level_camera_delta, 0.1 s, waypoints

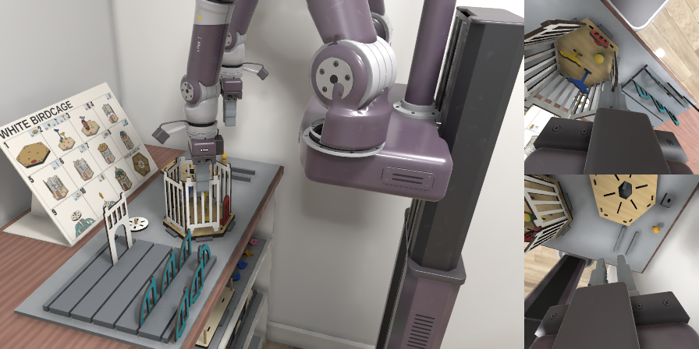R -72 416 1124, -1 100 1, -25 -1 97, 20. L -114 473 851, 0 100 0, 25 0 -97, 3. Base. Camera 625, 2 46 89, 100 -4 0

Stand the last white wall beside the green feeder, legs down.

R500499499500499500500 L500502500500499499497 B501499500
